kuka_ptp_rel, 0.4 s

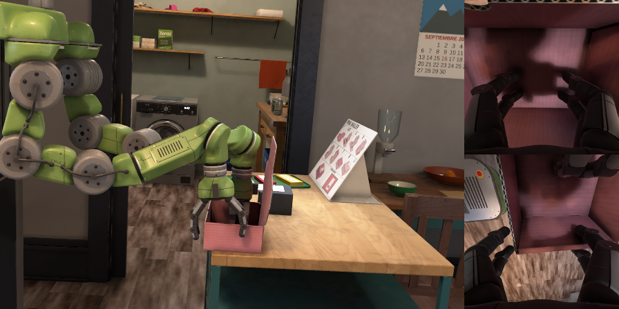R joints -14 -14 78 50 49 -138 68, 513 -102 903, 12 -4 -99, 99 -5 12, 105, tips 19 -59 146, 18 62 146, -18 60 146, -18 -58 147. L joints -17 15 53 36 48 -132 -30, 574 48 867, 0 -1 -100, 9 100 -1, 66, tips 18 41 147, 18 -41 147, -18 -41 147, -18 37 146. Torso joints 679. Base. Camera 457 -1464 1364, 6 98 -18, 100 -4 6

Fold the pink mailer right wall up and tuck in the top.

R: PTP_REL {A1 -1.34, A2 -1.50, A3 -1.64, A4 3.50, A5 -2.92, A6 3.24, A7 -1.51}
R: GRIP(103.0)
R: SET_index({index_x 0.0, index_y -2.7, index_z 0.5})
L: PTP_REL {A1 0.05, A2 -0.06, A3 0.05, A4 0.03, A5 0.04, A6 -0.02, A7 -0.04}
L: GRIP(79.3)
L: SET_ring({ring_x 0.0, ring_y 3.0, ring_z -0.1})
SET_base({forward 0.0, left -0.1, turn_left -0.08})
